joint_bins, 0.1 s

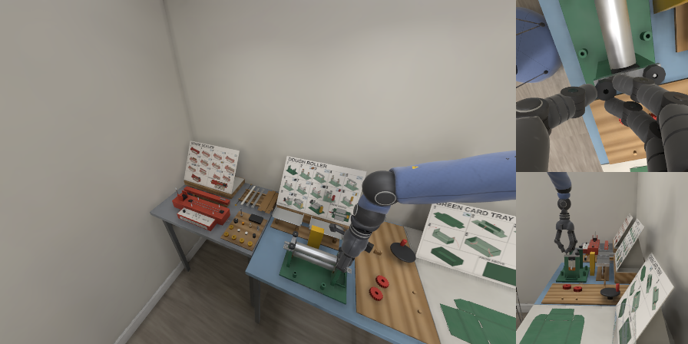R joints 111 29 -125 127 -60 1 -160, 584 -113 188, 0 0 -100, 95 -30 0, 12, tips 0 -17 176, 15 21 178, -15 14 177. Torso joints 794. Base. Camera 138 32 828, 75 35 -56, 42 -91 0

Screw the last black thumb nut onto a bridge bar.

127 128 128 128 128 128 128 0 128 128 128 128 128 128 128 128 128 128 128 128 128
